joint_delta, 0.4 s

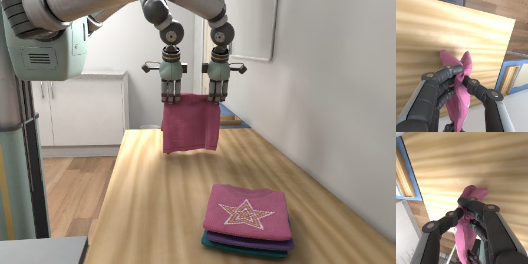R joints 108 24 -111 84 -59 26 -114, 607 -51 222, 0 35 -94, 0 -94 -35, 2, tips 0 -5 142, 23 1 144, 0 14 147, -23 6 144. L joints 124 -19 -120 87 -74 38 95, 445 -50 221, 0 35 -94, 0 94 35, 5, tips 0 8 143, 23 -6 144, 0 -14 147, -23 -8 145. Torso joints 752. Base. Camera 402 -1136 398, 13 96 -27, 99 -13 3

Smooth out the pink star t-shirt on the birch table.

R502500499499500502500499t500510495i500500500m500488496r500498500 L501499500499500502500495t500488494i500502499m500510497r500504499 T544 B500500500
